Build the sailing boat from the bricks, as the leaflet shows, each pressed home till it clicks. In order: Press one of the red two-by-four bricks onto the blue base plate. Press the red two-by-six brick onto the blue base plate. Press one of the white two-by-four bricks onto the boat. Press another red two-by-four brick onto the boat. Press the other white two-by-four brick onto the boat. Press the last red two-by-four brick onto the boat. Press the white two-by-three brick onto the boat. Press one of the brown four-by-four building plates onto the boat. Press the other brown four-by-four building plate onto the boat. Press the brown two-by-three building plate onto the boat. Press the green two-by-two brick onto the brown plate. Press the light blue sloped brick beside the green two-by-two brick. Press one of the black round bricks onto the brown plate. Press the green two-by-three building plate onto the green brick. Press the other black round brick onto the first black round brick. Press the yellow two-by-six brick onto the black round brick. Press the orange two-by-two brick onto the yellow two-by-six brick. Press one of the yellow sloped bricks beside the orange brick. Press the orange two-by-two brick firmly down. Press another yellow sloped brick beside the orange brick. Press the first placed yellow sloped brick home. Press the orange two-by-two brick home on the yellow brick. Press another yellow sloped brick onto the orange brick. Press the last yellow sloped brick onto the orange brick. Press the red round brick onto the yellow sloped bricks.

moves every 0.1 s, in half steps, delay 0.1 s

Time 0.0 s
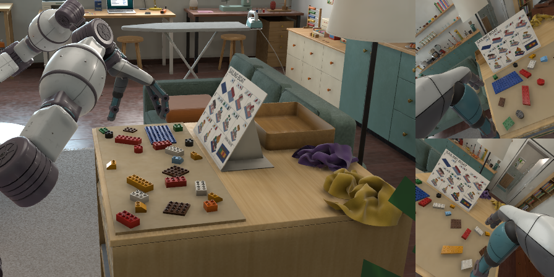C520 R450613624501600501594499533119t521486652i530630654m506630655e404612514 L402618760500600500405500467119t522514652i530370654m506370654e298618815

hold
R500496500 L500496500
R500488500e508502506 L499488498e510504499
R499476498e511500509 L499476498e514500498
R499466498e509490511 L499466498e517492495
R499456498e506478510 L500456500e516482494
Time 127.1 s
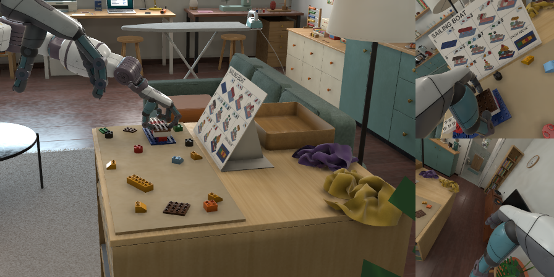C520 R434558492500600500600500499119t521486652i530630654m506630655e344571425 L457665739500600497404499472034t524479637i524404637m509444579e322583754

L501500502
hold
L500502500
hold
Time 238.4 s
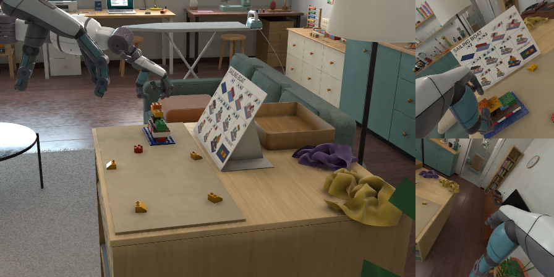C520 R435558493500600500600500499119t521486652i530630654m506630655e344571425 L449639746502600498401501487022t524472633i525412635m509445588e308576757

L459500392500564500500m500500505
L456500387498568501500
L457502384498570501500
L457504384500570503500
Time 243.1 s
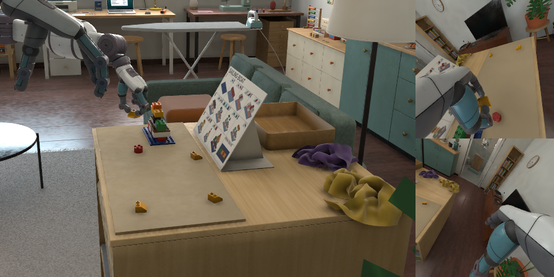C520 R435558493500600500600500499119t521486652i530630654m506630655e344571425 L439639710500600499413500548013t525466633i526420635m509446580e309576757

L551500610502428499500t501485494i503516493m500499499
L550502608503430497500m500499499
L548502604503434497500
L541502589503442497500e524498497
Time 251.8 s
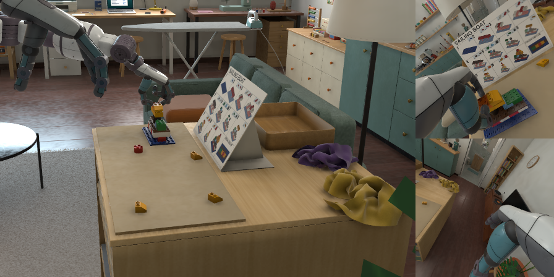C520 R434558492500600500600500499119t521486652i530630654m506630655e344571425 L452647754502600500404502473013t525466633i526420635m509445579e312578757

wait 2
L498516501
L500514500
L498512501
hold
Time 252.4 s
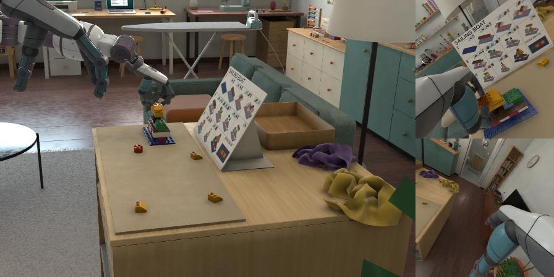C520 R434558492500600500600500499119t521486652i530630654m506630655e344571425 L452647754502600500404502473013t525466633i526420635m509445579e312578757

hold
L498510501t500493498i501508497
L500506500t500500499i500501500
L500504500t500501500i500499500
L500502500
L500498500t500502500i500499500
L500490500i500499500
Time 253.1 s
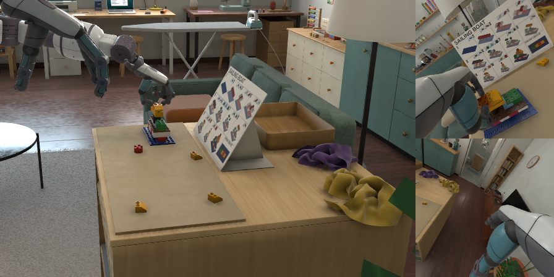C520 R435558493500600500600500499119t521486652i530630654m506630655e344571425 L452647754502600500404502473015t524467633i526418635m509445579e312578757

L502476499t500506500i499495500m500500501
L502464493500502500500i499493500m500501506
L509462476498506501500t500503501i499495500m500500507
L519468454498510501500m500500508
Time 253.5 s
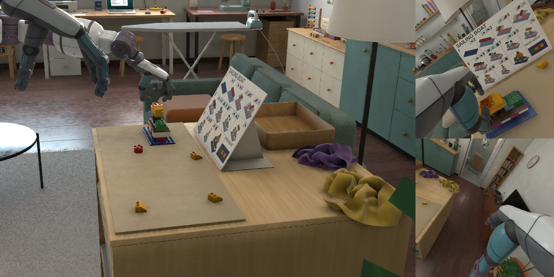C520 R435558493500600500600500499119t521486652i530630654m506630655e344571425 L453641753502600500403501474023t524472633i525412635m509446585e312577757

L533482423500518500500m500500507
L542494399501524502500m500500506
L547500384501528502500e558506487
L551500379500530500500
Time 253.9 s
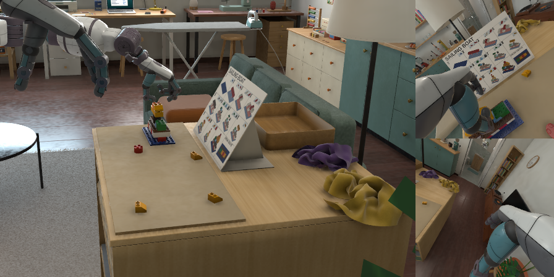C520 R435558493500600500600500499119t521486652i530630654m506630655e344571425 L460639734501600500401501489023t524472634i525412635m509446592e321579755

L551500376500532500500
L551500373498532501500
L549500374498530501500
L551502376498530501500
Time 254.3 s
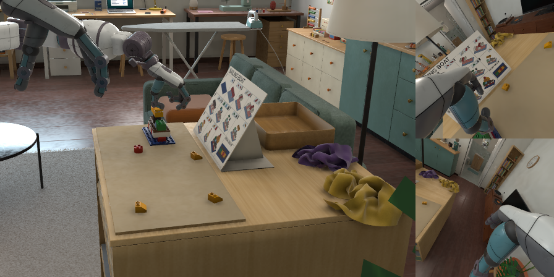C520 R435558493500600500600500499119t521486652i530630654m506630655e344571425 L470639709500600500401500511023t524472634i525412635m509445593e335581750

L551502376500532500500e577514464
L552500374499532498500e579510460
L551500373499530498500e582508454
L549502374500530500500
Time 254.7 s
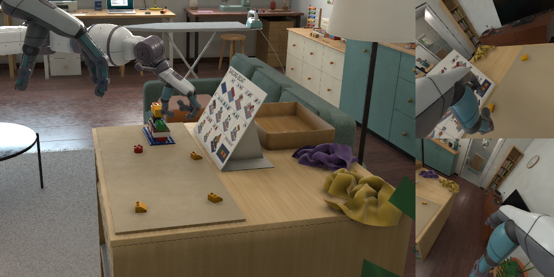C520 R435558493500600500600500499119t521486652i530630654m506630655e344571425 L480639684500600500405501532023t524472634i525412635m509445593e351584742

L551502376500530500500
L551502376500530500500
L551504376500530500500e584510432
L549508374500532500500e584510426
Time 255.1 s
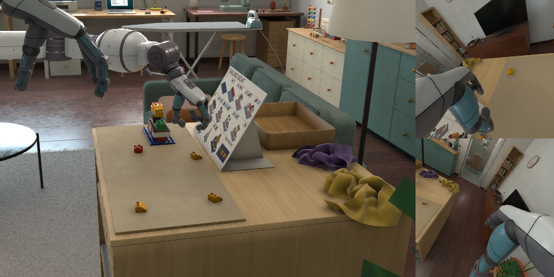C520 R435558493500600500600500499119t521486652i530630654m506630655e344571425 L490639659500600500414500551023t524472634i525412635m509445593e369587730

L551524376500532500500e585514418
L549546374500530500500
L549568377500530500500
L546584383499528498500
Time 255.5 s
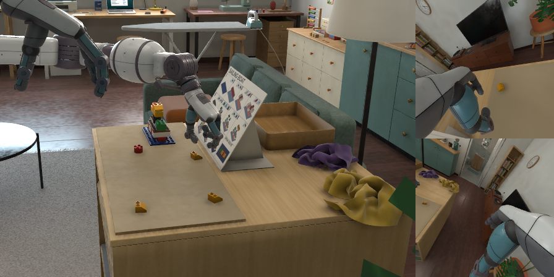C520 R435558493500600500600500499119t521486652i530630654m506630655e344571425 L500647634499600500427499568023t524472634i525412635m509445593e385592712

L541584401500524497500
L532568421500518497500e541532422
L519544452500512497500
L509524476499506498500
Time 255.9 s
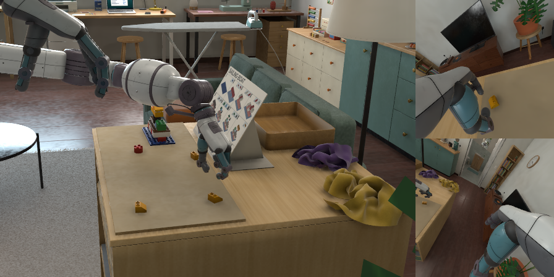C520 R435558492500600500600500499119t521486652i530630654m506630655e344571425 L507661618499600500437500578023t524472634i525412635m509445593e394599695

L500510494
hold
hold
hold
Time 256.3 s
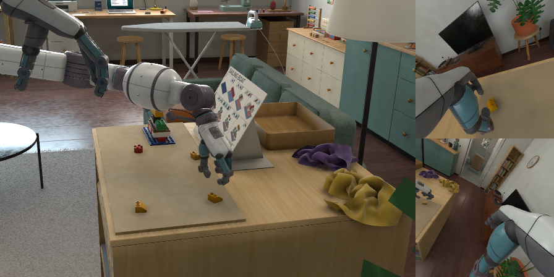C520 R435558493500600500600500499119t521486652i530630654m506630655e344571425 L507662617500600499438500578023t524472634i525412635m509445593e394600694

hold
L502506499
L502512496
L503526492
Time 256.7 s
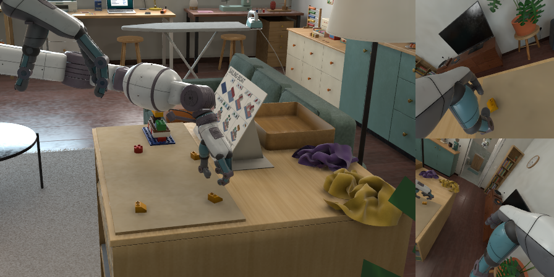C520 R435558493500600500600500499119t521486652i530630654m506630655e344571425 L507663616500600499438500578023t524472634i525412635m509445593e395601694

L505538488503502500500
L504546489
L502544493
L500534500
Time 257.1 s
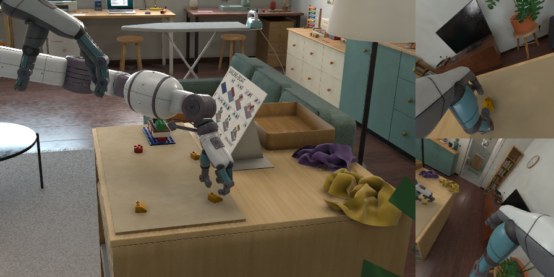C520 R435558492500600500600500499119t521486652i530630654m506630655e344571425 L507670615499600501439499579023t524472634i525412635m509445593e395603691

L498520501
hold
L500502500
hold
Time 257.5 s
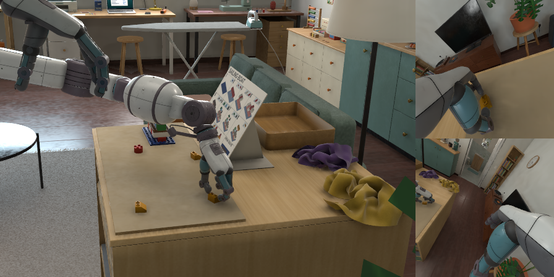C520 R435558493500600500600500499119t521486652i530630654m506630655e344571425 L507673615500600501439499579023t524472634i525412635m509445593e395606690

hold
hold
Lt500498500i500502500
Lt500494500i501505500
Lt500491500i501508500
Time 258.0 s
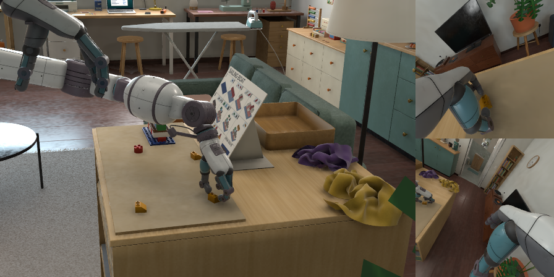C520 R435558493500600500600500499119t521486652i530630654m506630655e344571425 L507674615500600501439499579022t524471634i525413635m509445593e395606690

Lt500489500i501510500
Li501505500
Lt500503499i500502499
Lt500497496i501508496m500500497
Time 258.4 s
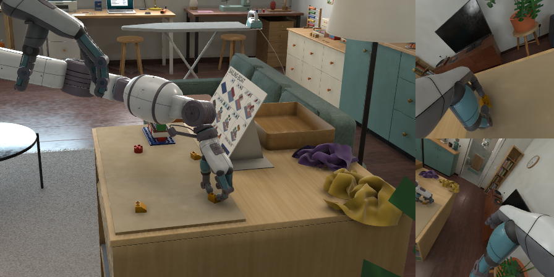C520 R435558493500600500600500499119t521486652i530630654m506630655e344571425 L507673615500600501438499579012t524465635i526419637m509445593e395606690

Lt501495496i502510495m500501496
Lt501495497i501507497
Lt501491497i502510497m500500496
Li502510496m500500496
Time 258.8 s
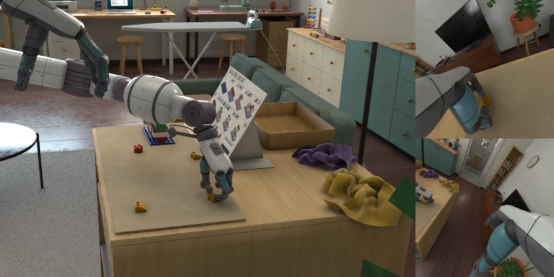C520 R435558493500600500600500499119t521486652i530630654m506630655e344571425 L507674615500600501439499579012t525466633i526420635m509446589e395606690

L498496501t501490496i502511495m500500496
L498486504i502512495m500500496
L495462515499496498500e492476528
L488438532499492498500t501488495m500499498e486462547
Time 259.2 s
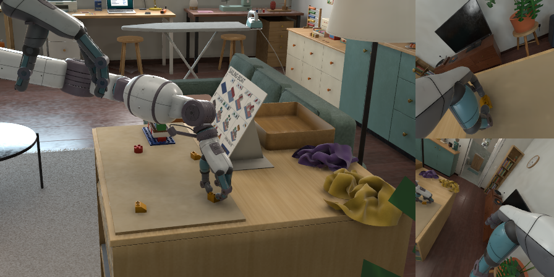C520 R435558493500600500600500499119t521486652i530630654m506630655e344571425 L507672615500600501438499579012t525466634i527420636m509446583e395604692

L475414562500486500500i502513494m500499498
L464406590498480501500
L457400612498474501500t501487494i502514493
L452402622498472501500e431446606
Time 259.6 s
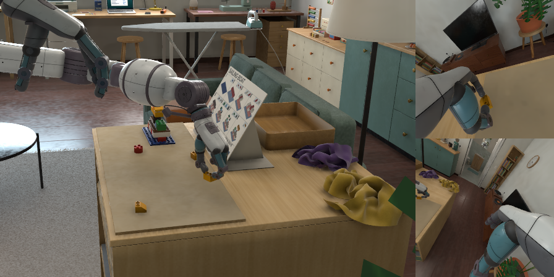C520 R435558492500600500600500499119t521486652i530630654m506630655e344571425 L502655629500600500430500571013t525466634i527421636m509445581e386595709

L452408624498472501500t501486494i502515493m500500498e425446600
L452422627498472501500e423456591
L452450627498470501500e421470583
L452472627501470502500
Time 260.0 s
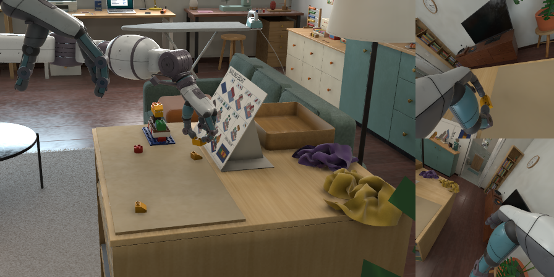C520 R435558493500600500600500499119t521486652i530630654m506630655e344571425 L492638653501600500417501556013t525466634i527421636m509445579e371586728

L452488627501472502500
L449496627500472503500
L449500627498472501500e414486557
L451498626500470500500e417482551
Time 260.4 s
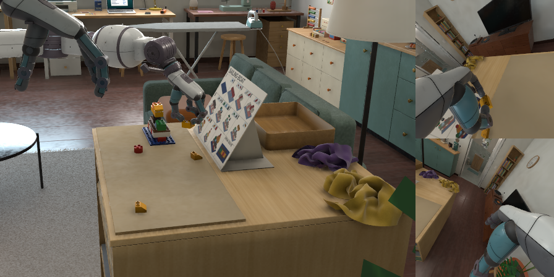C520 R435558493500600500600500499119t521486652i530630654m506630655e344571425 L483636679500600500408500538013t525466634i527421636m509445579e354584741

L452498627500470500500e418484546
L451502626500472500500e421488540
L452498627500472500500
L451500626501472502500
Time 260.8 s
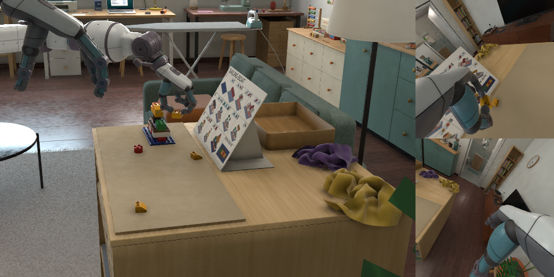C520 R435558493500600500600500499119t521486652i530630654m506630655e344571425 L473636704501600499402501519013t525466634i527421636m509445579e337581749

L451500626501470502500
L451500626500472500500
L449500627500472500500
L449502627501472502500
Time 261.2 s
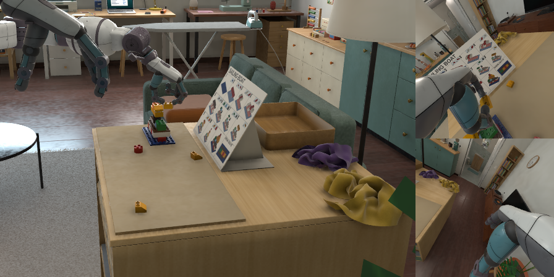C520 R435558493500600500600500499119t521486652i530630654m506630655e344571425 L463636729501600499400501500013t525466634i527421636m509445579e323579754

L451504623501472502500
L454508617500472500500
L459510602502476499500
L469508580502482499500
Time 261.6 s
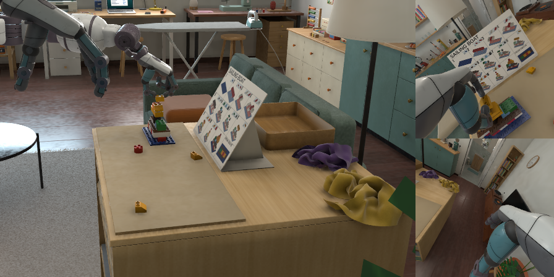C520 R435558493500600500600500499119t521486652i530630654m506630655e344571425 L454637753500600499402500480013t525466634i527421636m509445579e312577757

L481508548503488500500
L490506525
L498502507
L500500503
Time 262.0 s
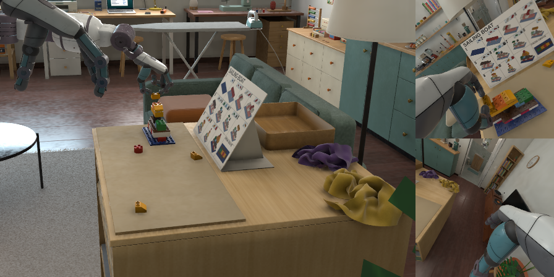C520 R435558493500600500600500499119t521486652i530630654m506630655e344571425 L450638763501600500404501473013t525466634i527421636m509445579e310576757

L500500500500500500500t502485493m500499499
L500500500
hold
L500502500498498501500
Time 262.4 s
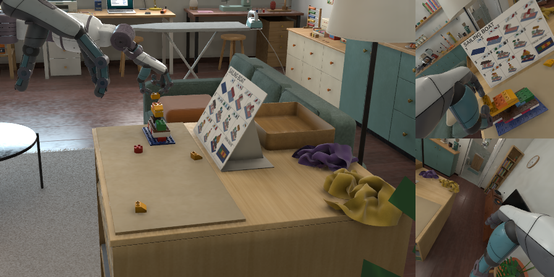C520 R435558493500600500600500499119t521486652i530630654m506630655e344571425 L450638763501600500404501473013t525466634i527421636m509444578e310576757

L501510502497496503500
L503520500497496503500
L503528500497498503500
L500528500
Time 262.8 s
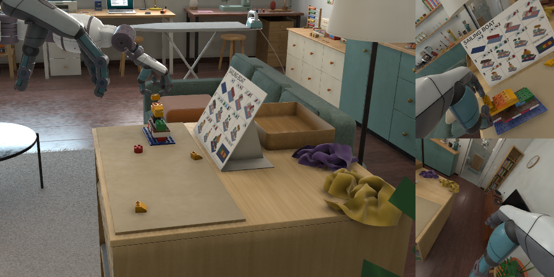C520 R435558493500600500600500499119t521486652i530630654m506630655e344571425 L451641763499600498404499471013t525466634i527421636m509444578e311577757

L500526500498498501500
L500520497
L502510496
hold
